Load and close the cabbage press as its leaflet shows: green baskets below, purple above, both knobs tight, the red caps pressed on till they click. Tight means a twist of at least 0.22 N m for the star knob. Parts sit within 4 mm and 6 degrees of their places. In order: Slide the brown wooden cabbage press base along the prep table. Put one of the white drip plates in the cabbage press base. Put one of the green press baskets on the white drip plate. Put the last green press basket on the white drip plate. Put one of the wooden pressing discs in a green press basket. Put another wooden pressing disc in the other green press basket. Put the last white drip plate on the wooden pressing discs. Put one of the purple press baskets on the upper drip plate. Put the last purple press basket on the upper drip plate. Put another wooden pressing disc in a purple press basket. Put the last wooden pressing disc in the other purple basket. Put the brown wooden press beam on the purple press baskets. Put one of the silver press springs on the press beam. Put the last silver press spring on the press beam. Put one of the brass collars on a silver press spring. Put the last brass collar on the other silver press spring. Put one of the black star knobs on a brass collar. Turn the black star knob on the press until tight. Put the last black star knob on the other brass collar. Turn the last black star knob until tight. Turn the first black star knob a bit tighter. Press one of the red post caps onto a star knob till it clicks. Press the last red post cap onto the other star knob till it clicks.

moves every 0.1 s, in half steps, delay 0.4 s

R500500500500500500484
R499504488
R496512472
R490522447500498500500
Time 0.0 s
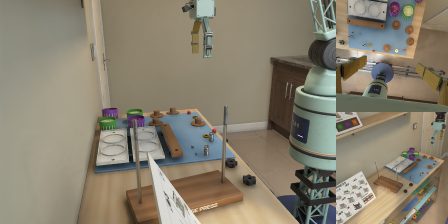C519 R531541570500600500481500598176e626386566

R485530423
R484536407500496500500
R485538403
R483538403498496502500
R483538401496496502500
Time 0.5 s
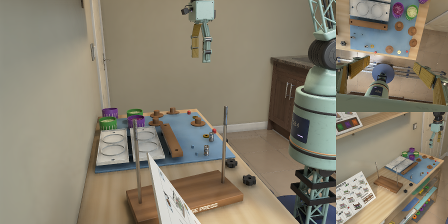C519 R529545561500600500481500598160e623387564

R483538403
R483538403494496502500
R483538401
R483538401496496502500
R483538403
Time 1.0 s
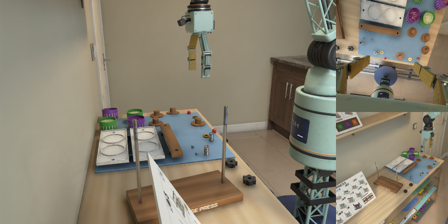C519 R525555534501600502478498597160e612391552

R483538403494496502500
R481538402
R481538400496498502500
R483538401496496502500
R483538403
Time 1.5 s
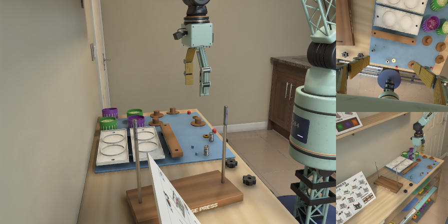C519 R520566507501600502475498597160e600399537

R483538403494496502500
R483538401
R483538403496496502500
R481540402
R481540402496496502500
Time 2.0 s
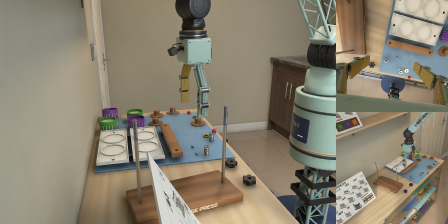C519 R515576480501600502472498596160e591409521

R483538403
R483538401496496504500
R481538402
R481538402496496502500
R481540402
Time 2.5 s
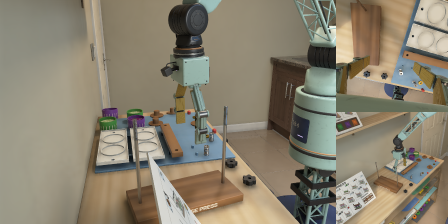C519 R511587453501600502469498595160e582422503

R482538409
R484536417494496504500
R488532441
R492532469
R497522490
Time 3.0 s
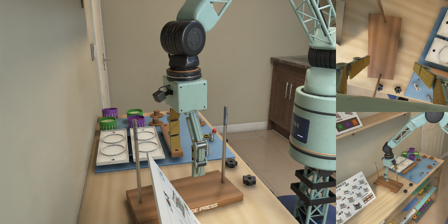C519 R506598426502600502466498594160e577438485

hold
hold
R498498502
hold
hold
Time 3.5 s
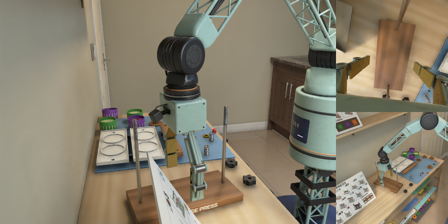C519 R504606415501600501465499594160e574449476

R500502500
R502518500
R502534500
R502542498
R500540500
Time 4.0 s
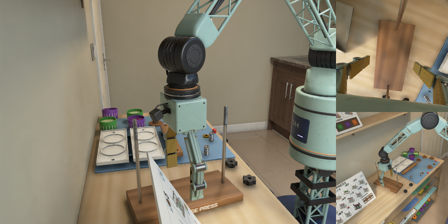C519 R504605415500600500465500594160e574448477

R500536500
R500530500
R500516500
R500504500
hold
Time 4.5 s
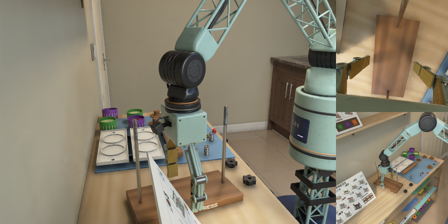C519 R504615415500600500465500594160e572453475

R500500500500500500470
hold
hold
hold
hold
hold
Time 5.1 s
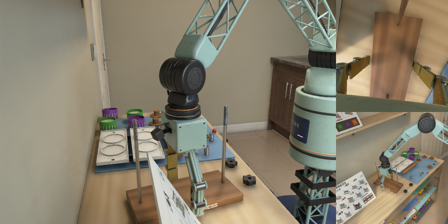C519 R504618415500600500465500594160e571455474

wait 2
R500496500500498500500
R500492500500496500500
R500490500500492500500
R502490500500486500500
R502488500500482500500
